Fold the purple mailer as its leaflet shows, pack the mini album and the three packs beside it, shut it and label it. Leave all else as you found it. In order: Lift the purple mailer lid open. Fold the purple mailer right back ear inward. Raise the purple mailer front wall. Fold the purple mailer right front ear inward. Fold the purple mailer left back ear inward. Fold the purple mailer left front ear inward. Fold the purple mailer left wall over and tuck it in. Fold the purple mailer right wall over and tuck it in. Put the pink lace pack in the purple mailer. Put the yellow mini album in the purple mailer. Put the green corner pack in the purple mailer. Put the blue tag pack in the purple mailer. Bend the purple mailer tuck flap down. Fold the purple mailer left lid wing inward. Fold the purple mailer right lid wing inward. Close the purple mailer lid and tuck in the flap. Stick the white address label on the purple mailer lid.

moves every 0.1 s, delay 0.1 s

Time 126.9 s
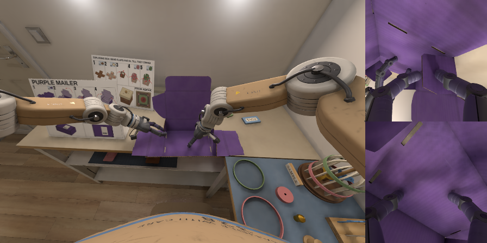C549 R518636335483597516430499428071t500456646i500544647e571537303 L481625341571569513449539577001t500511640i500494639e398546295 E500549

Rt500498501i500503502 L523502510476485502500t500488497i500515495
L518504512478482503500t500492499i500512496
L516503512480480503500t500490497i500513495
L513503513482480503500t500506505i500488507
Rt500497500 L508502508489487502500t500502502i500498503
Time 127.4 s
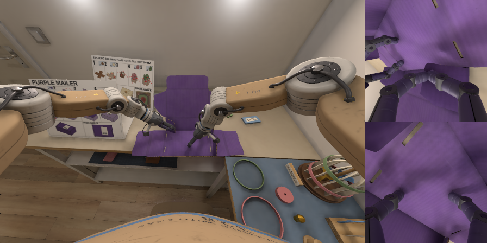C549 R518636335483597516430500428071t500456647i500544647e570537303 L489628347565576508428558538000t500510643i500494643e413549300 E500549

L503501503496494501500t500506504i500489505
Rt500496500 Lt500505503
Lt500506503
R500499499500500500500 L500499499500500500500
Lt500503501
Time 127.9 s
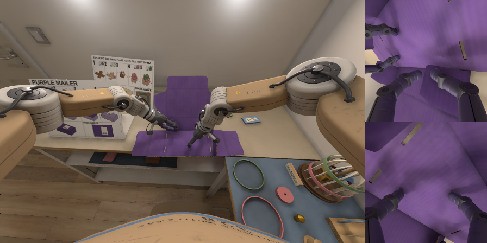C549 R518636335482597515430498428075t500453646i500545648e571536303 L489628347565576508427558535014t500516647i500485646e414549300 E500549

Rt500499500i500504501
Rt500501500i500501500
Rt500502500 Lt500501500
Ri500501499
L501499500499499500500t500500499
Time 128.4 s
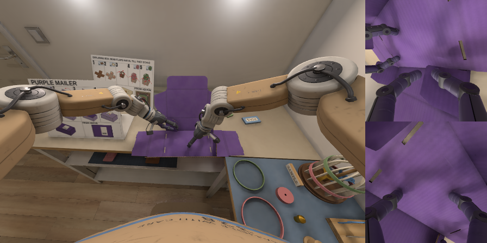C549 R518636334482597515430499428074t500454646i500545647e571536303 L489628347565576508427558536015t500517647i500485646e413549299 E500549

R502504498501500499500i500501499 L506501506492490501500
R503508496501501498500t500507499i500489499 L511503512485480502500
R503509496t500514499i500479498 L510503510488483502500
Rt500515498 L506501504494492501500t500499500
Rt500509500i500485500 L501500500499498500500
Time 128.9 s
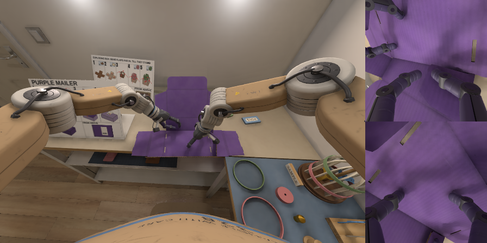C549 R518637335483597517430500429064t500460646i500541645e570537303 L492629351561578509421561510015t500516646i500485646e421551301 E500549

Rt500503500i500492501 L500499499501500500500t500505500i500494500
Rt500499500i500498501 L498496494506507499500t500520500i500482500
Rt500498501i500500502 L496492488512514499500t500525499i500481500
Rt500497501i500501502 L493490484515518499500t500522499i500486500
Rt500496501i500502502 L492489482517520498500t500514499
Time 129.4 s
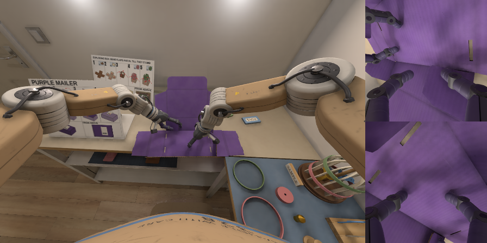C549 R518637335483597517430500429060t500462645i500538645e570537303 L491627348564576510425559531055t500539645i500468647e414549300 E500549

Rt500495501i500503502 L492489482517521497500t500507499
L491488481516520497500t500501500
Ri500504502 L484490483506507497500t500497500
Rt500495501 L477492484494493497500t500493501
Rt500494501i500505502 L473495485486483496500t500492501e470499486
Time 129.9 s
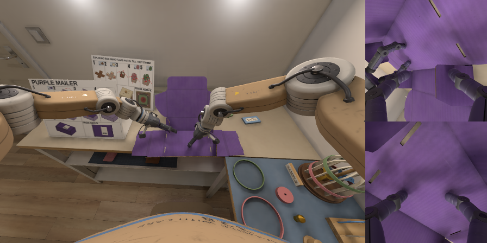C549 R518637335483597517430500429060t500462645i500538645e570537303 L482622338569572510434557549059t500541645i500466647e400547295 E500549

L473496487484480496500t500496501i500497500e472500485
L475496488485481497500
L477497486486482498500i500497500
L480496485488484498500
L480497484489485499500
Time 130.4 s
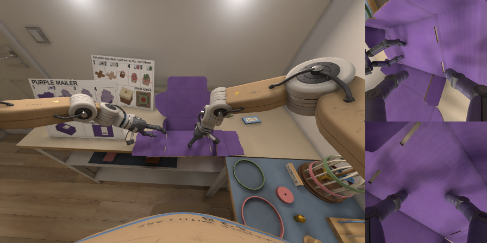C549 R518637335483597517430500429060t500462645i500538645e571537303 L470621332569571515427567513059t500538646i500463647e386547286 E500549

L481497484489486500500
L481497483489486500500
L481497483490486500500
L482497484491487500500
L488498490494492500500
